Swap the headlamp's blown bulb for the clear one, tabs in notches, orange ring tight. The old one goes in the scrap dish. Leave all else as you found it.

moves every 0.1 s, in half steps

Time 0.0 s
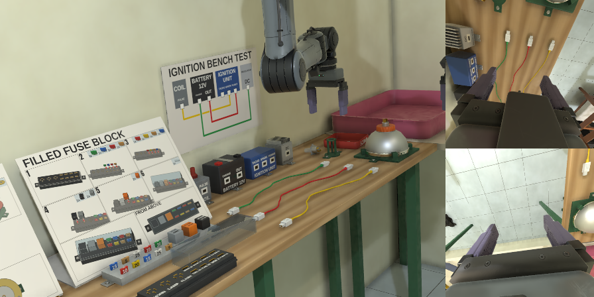C515 R656592632500600500426500567094e631543545 L569593669500600500574500433094e531547588

hold
B500499502
B501498506
B502496512
B503494518
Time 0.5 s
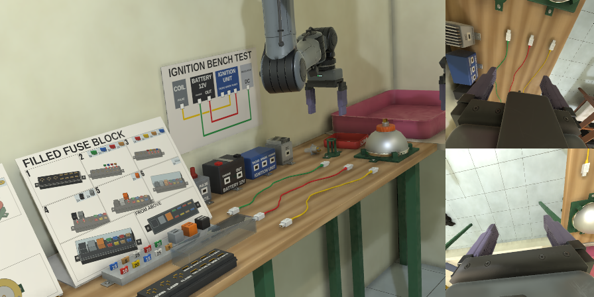C515 R655592633500600500425500566094e632543546 L568593668500600500576500434094e531547587

B503492524
B504490530
B506488536
B507486541
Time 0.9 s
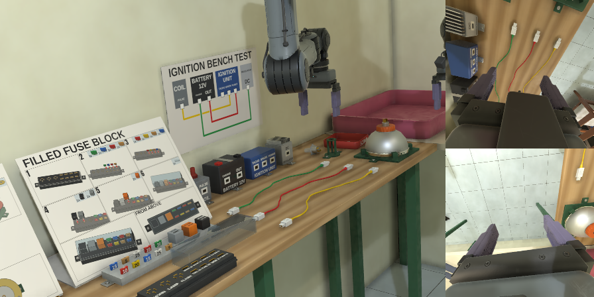C515 R652592639500600500419500559094e637543550 L562593666500600500581500441094e533547581

B507484547
B508483552
B509482556
B509480560
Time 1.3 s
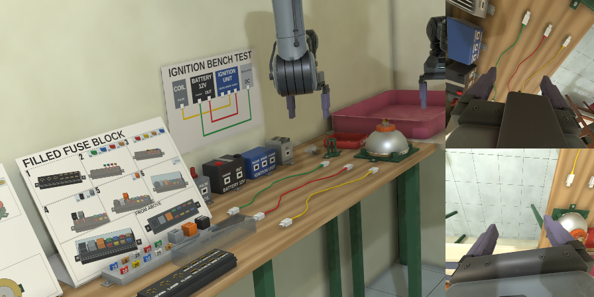C515 R646592649500600500411500545094e644543558 L553593661500600500589500455094e537547573

B510478565
B511477569
B512476572
B512476574
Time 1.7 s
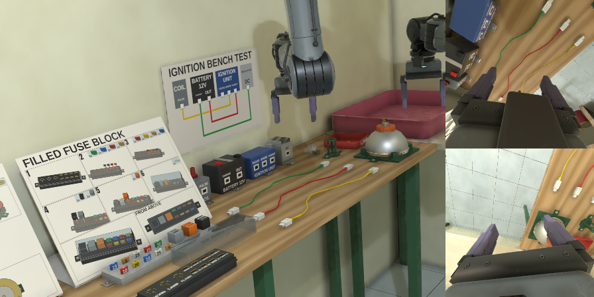C515 R635592659500600500403500526094e653543571 L541592652500600500597500474094e544547562

B513475577
B513474580
B514473582
B514473583
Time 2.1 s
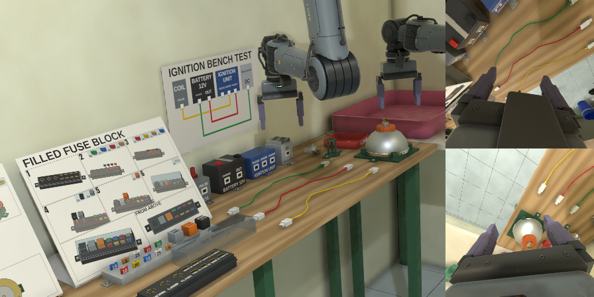C515 R620592668500600500400500502094e658543587 L531593639500600500600500498094e555547553

B514472584
B514472584
B514473584
B514473584
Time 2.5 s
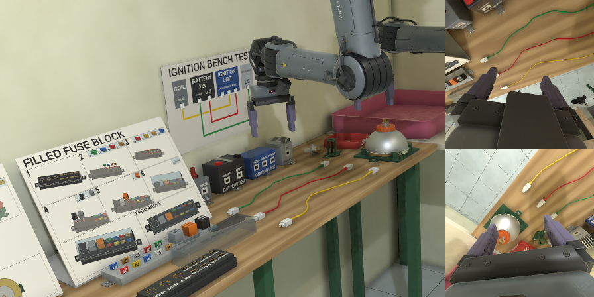C515 R602592674500600500403500476094e660543605 L524593623500600500597500524094e569547545

B513473583
B513473581
B513474580
B513474578
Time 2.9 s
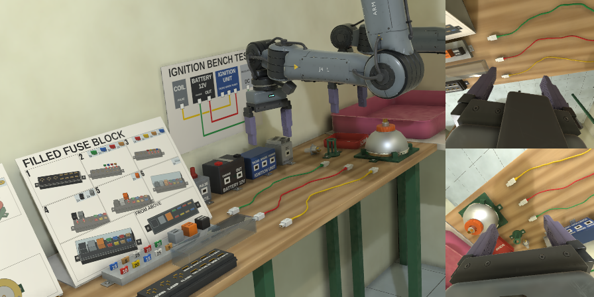C515 R584592675500600500412500453094e657543622 L521593605500600500588500547094e584547542

B513475576
B512476573
B511477569
B510479565
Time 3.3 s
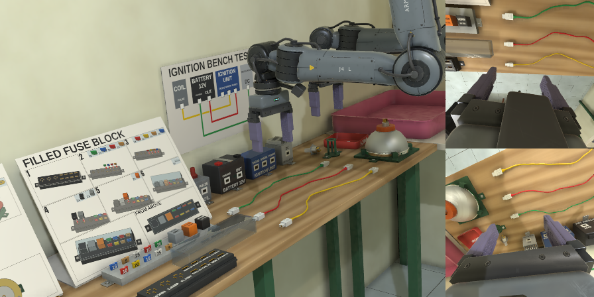C515 R568592672500600500425500434094e651543637 L522592590500600500575500566094e598547542

B510480561
B509481557
B508483552
B507484547
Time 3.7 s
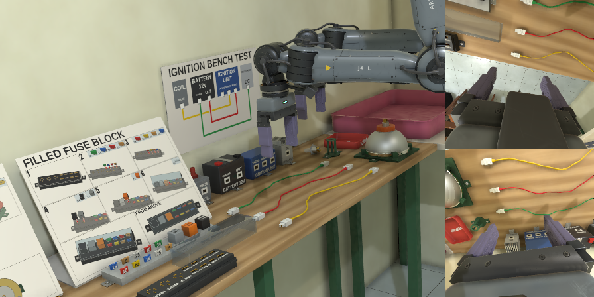C515 R556592667500600500437500422094e644543647 L525593578500600500562500578094e608547544

B507486542
B506488536
B504490531
B503491525
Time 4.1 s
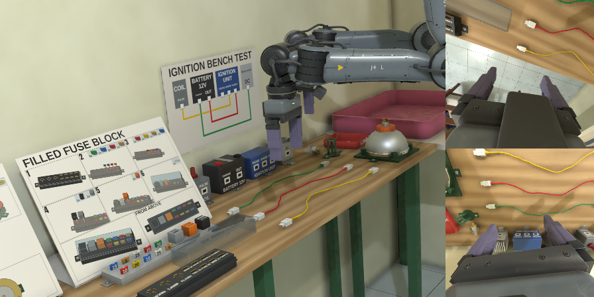C515 R549592663500600500447500415094e638543653 L528592571500600500553500585094e615547547

B503493519
B502496513
B501498508
hold
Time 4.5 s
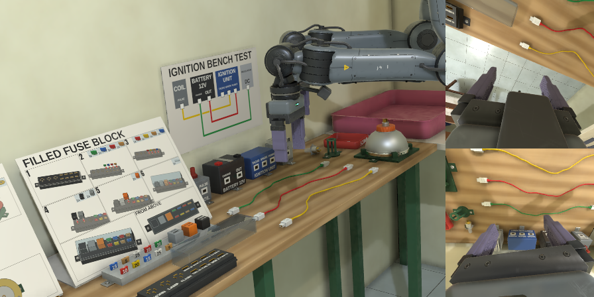C515 R546592661500600500451500413094e636543655 L529592568500600500549500587094e617547548

hold
hold
hold
R529506515500524500500
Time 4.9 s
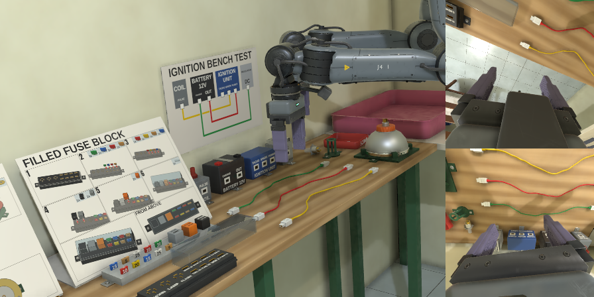C515 R546592661500600500449500414094e636543655 L529592568500600500549500587094e617547548

R556512531500548500497
R579518543500564500500
R588518548500574500495
R591518550500578500500
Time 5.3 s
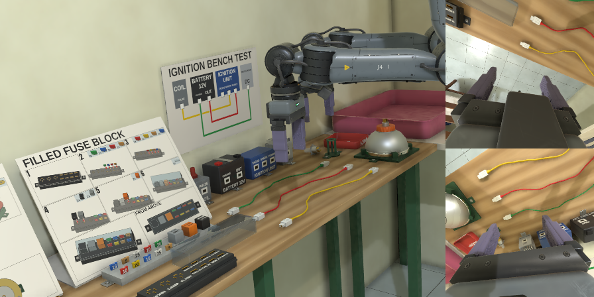C515 R564596671500600500413500450089e651547657 L530593568500600500549500587094e617547548

R591518550500578500500
R591518550500578500500
R592518548501578498496
R591518550501578498500
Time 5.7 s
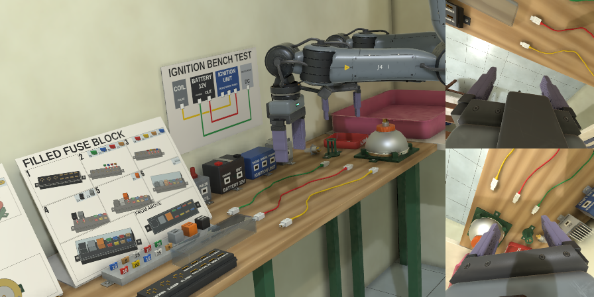C515 R584600682500600500400500508085e669548656 L530593568500600500549500587094e617547548

R591518550500578500500
R591518550500576500500
R591520550500576500496
R591520550501578498500
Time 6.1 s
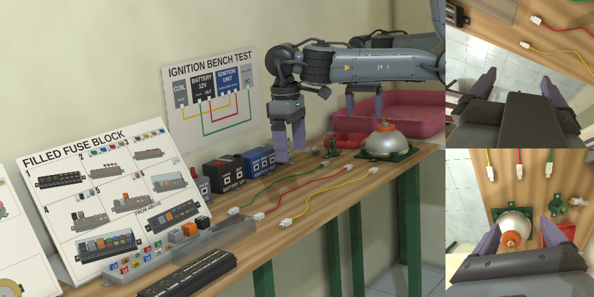C515 R605604693499600500422500563081e680546650 L530593568500600500549500587094e617547548

R590518549501576498500
R581516544501568498500
R563512535500554500500
R534508520500530500500
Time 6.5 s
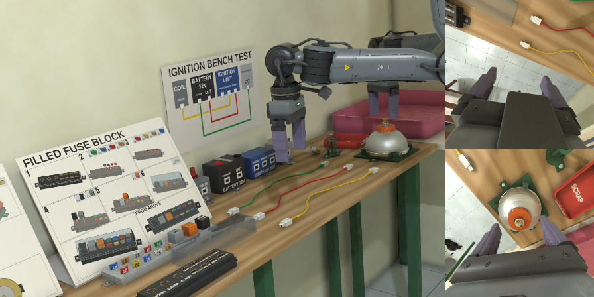C515 R621607702499600500459500591081e682545641 L530593568500600500549500587094e617547548

hold
R500500500501500498500
hold
hold
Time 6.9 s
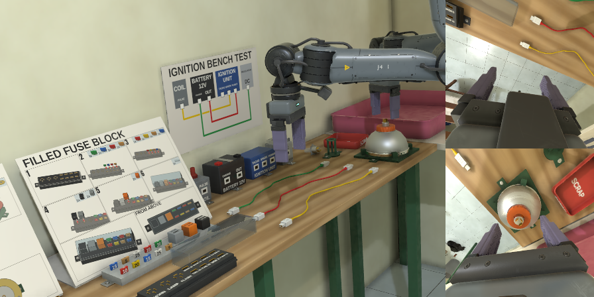C515 R621607702500600500460500592081e682544641 L530593568500600500549500587094e617547548

R498524499500500500491
R499546497
R499548495
R499538497
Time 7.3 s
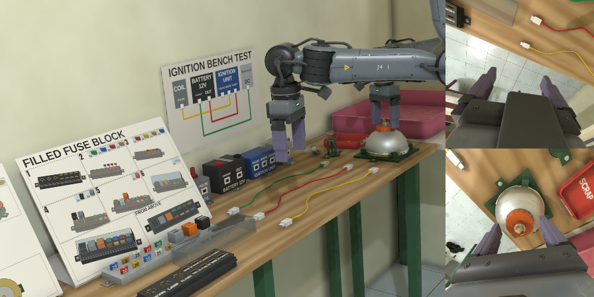C515 R621616701500600500460500592073e677545636 L530592568500600500549500587094e617547548

R500522500
hold
hold
R500500500500500500460
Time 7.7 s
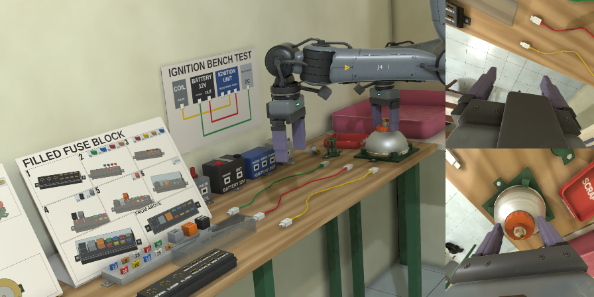C515 R621617701500600500460500592065e675545635 L530593568500600500549500587094e617547548

R500500500500500500460
R500500500500500500460
R500500500500500500490
R500500500500500500490
R500500500500500500490
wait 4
R500500500500450500500
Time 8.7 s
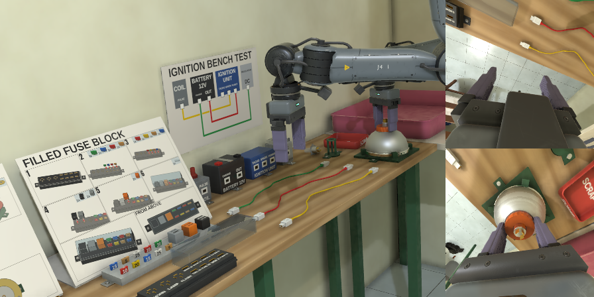C515 R621617701500600500456500590057e675545635 L530593568500600500549500587094e617547548

R500498500500402500500
R500498500500386500500
R500498500500384500500
R500498500500384500500
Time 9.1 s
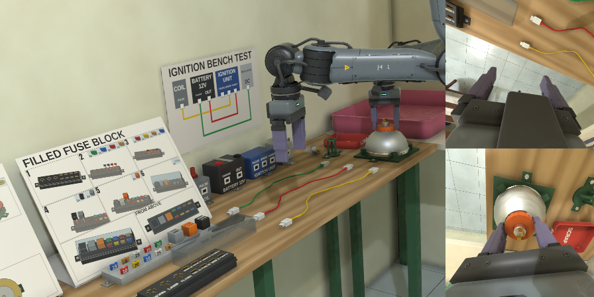C515 R621617701500600500403500525057e679544635 L530593568500600500549500587094e617547548

R500498500500386500500
R500498500500386500500
R500498500500384500500
R500498500500384500500
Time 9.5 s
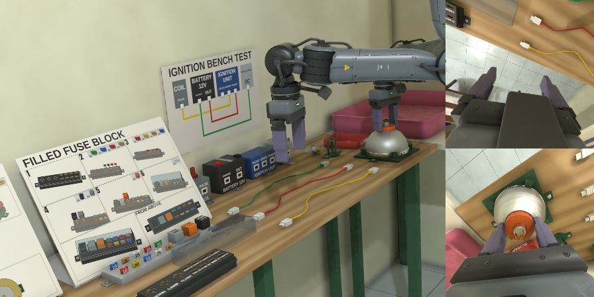C515 R621617701500600500419500441057e681544636 L530593568500600500549500587094e617547548

R500498500500386500500
R500498500500386500500
R500498500500386500500
R500498500500386500500e501506533
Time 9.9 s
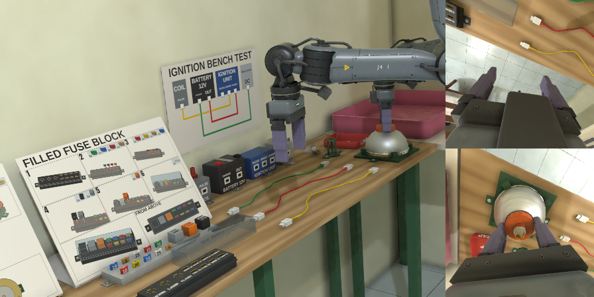C515 R621617701500600500493500400057e682544640 L530593568500600500549500587094e617547548

R500498500500384500500
R500498500500384500500
R500498500500384500500
R500498500500384500500
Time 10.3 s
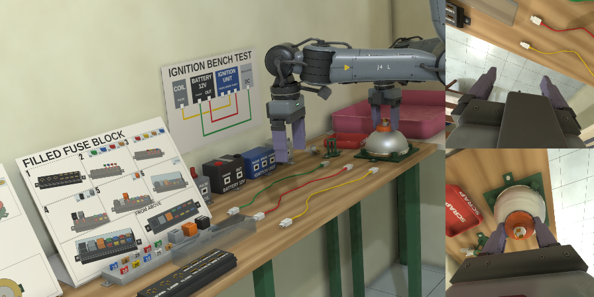C515 R621617701500600500573500432057e683546649 L530592568500600500549500587094e617547548

R500498500500386500500
R499498502502386501500
R499498502502384501500e537480590
R499498502502384501500
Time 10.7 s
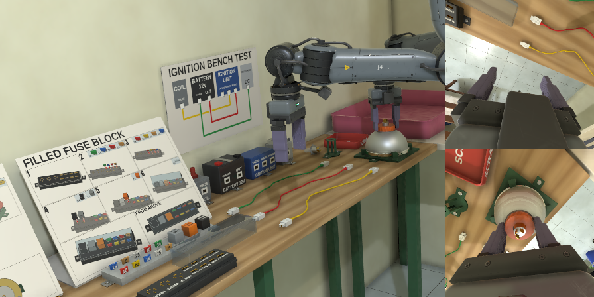C515 R621617701500600500599500513057e688543666 L530593568500600500549500587094e617547548

R500498500502386501500e532470584
R500498500500386500500
R500498500500386500500e517468573
R500498500500386500500
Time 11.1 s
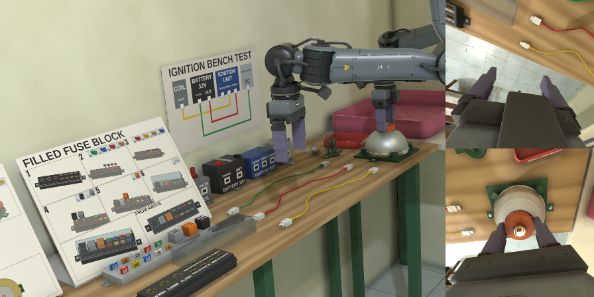C515 R621617701500600500554500584057e693537684 L530592568500600500549500587094e617546548

R500498500500386500500e508468565
R500498500500384500500
R500498500500384500500e500468556
R500498500500386500500
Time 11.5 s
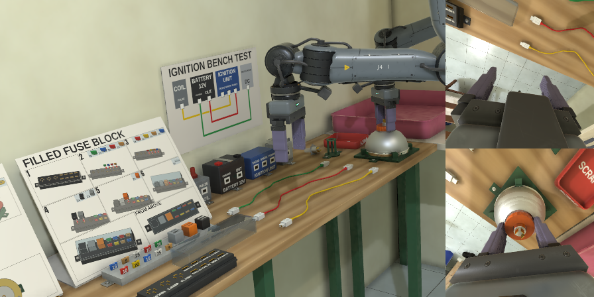C515 R621617701500600500470500595057e694529698 L530592568500600500549500587094e617547548

R500498500500394500510e495472544
R500498500500434500500
R500500500500476500500
hold
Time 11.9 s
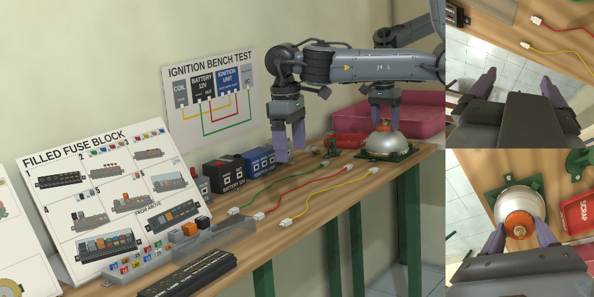C515 R621617701500600500434500575066e693525704 L530593568500600500549500587094e617547548

hold
hold
hold
hold
R500500500500550500500
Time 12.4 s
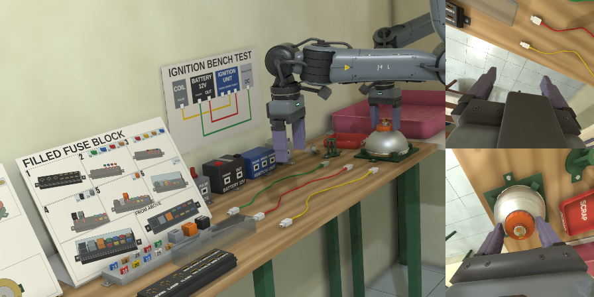C515 R621617702500600500438500578067e693525704 L530593568500600500549500587094e617547548

R500500500500598500500e506526459
R500500500500614500500
R500500500500616500500e503534444
R500500500500616500500
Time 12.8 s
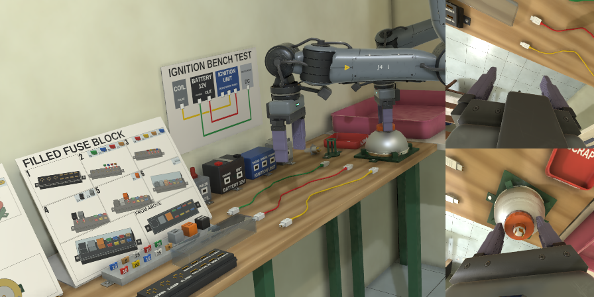C515 R621617702500600500519500598067e694532694 L530593568500600500549500587094e617547548

R501500498500616500500e496532437
R500500500500616500500
R500500500500616500500e485532428
R499500502501614498500
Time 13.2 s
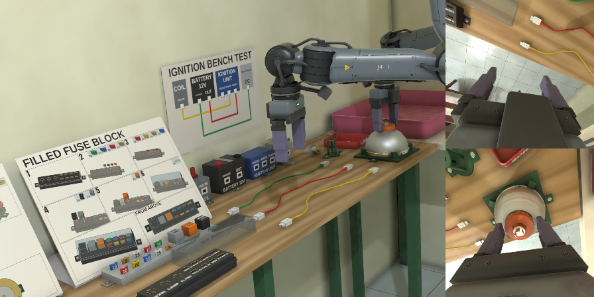C515 R621617702500600499588501548067e693539679 L530593568500600500549500587094e617546548

R498500499501614498500e474530419
R500500500501616498500
R501500498500616500500e469522412
R500500500500614500500
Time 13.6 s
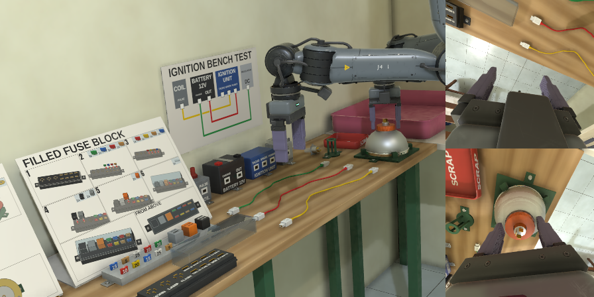C515 R621617701500600499593500462067e686544661 L530593568500600500549500587094e617546548

R500500500501614498500
R499500502501614498500
R499500502502614501500
R500498500502614501500
